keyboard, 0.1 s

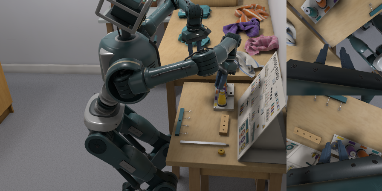R 257 894 1520, -28 95 -12, -38 1 93, 20. L 173 822 1711, 0 100 0, -90 0 -43, 33. Base. Camera 1021, -5 52 86, 100 9 0

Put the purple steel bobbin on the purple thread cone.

R> d7 r2 w17 x6
